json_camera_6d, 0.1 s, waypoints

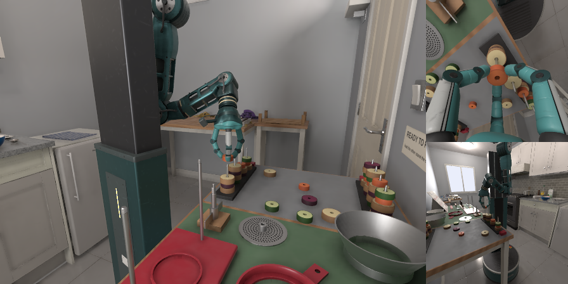R 49 44 757, 1 97 25, 0 -25 97, 30, tips 0 -22 152, 20 12 152, -21 12 152. Base. Camera 1231, -2 -97 -25
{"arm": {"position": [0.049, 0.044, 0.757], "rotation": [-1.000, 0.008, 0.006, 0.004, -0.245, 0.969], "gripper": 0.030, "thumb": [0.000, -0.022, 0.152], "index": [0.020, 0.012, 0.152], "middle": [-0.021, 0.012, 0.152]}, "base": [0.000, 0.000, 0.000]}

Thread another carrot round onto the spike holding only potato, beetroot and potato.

{"arm": {"position": [0.048, 0.045, 0.757], "rotation": [-1.000, 0.007, 0.014, 0.012, -0.244, 0.970], "gripper": 0.015, "thumb": [0.000, -0.006, 0.145], "index": [0.001, 0.001, 0.141], "middle": [-0.001, 0.000, 0.142]}, "base": [0.000, 0.000, 0.001]}
